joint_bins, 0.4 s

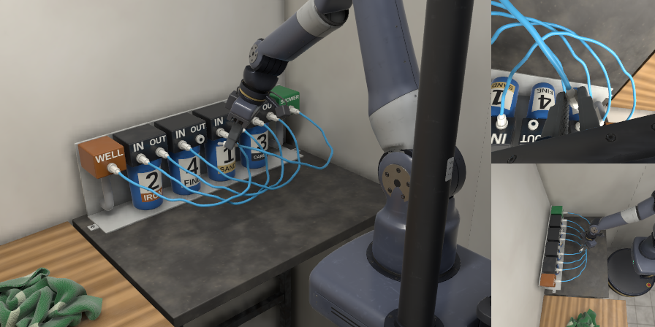R joints 2 29 95 25 39 -54, 547 41 1024, 33 25 -91, -58 82 1, 14. Torso joints 554. Base. Camera -456 759 1557, 72 -54 -43, -62 -79 -4

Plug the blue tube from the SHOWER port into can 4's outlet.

124 156 84 85 125 222 0 128 128 128 128
